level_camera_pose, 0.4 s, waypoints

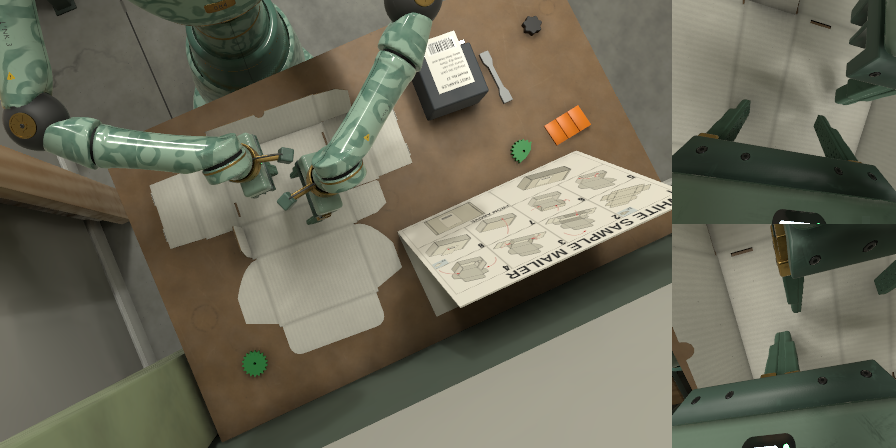R -126 1013 203, 27 96 9, 35 -1 -94, 0. L -57 1012 149, -33 94 -11, -34 -1 94, 90. Base. Camera 1051, 1 100 9, 100 -1 0
R468753301527596509535499406000 L486753287467594489466499594090 B500500500

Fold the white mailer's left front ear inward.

R469754301527596510535500406046 L497753304474596487465503594037
